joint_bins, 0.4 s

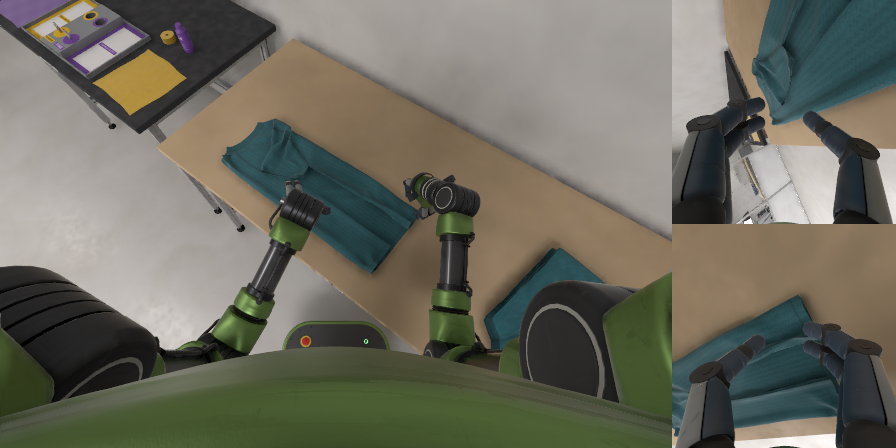R joints 8 -8 111 28 -59 136, 511 -232 93, 21 -1 -98, -86 -48 -18, 42, tips 0 -30 146, 12 29 146, -12 29 146. L joints -27 -8 114 -16 -98 32, 508 123 136, 80 22 -56, -58 3 -81, 42, tips 0 30 145, 12 -29 146, -12 -29 147. Torso joints 697. Base. Head 0 66. Camera 92 0 880, 41 0 -91, 0 -100 0

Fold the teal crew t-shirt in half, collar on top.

129 133 123 130 117 120 85 128 128 128 128 128 128 128 128 128 112 136 117 116 122 67 85 128 128 128 128 128 128 128 128 128 128 128 128 128 128 128
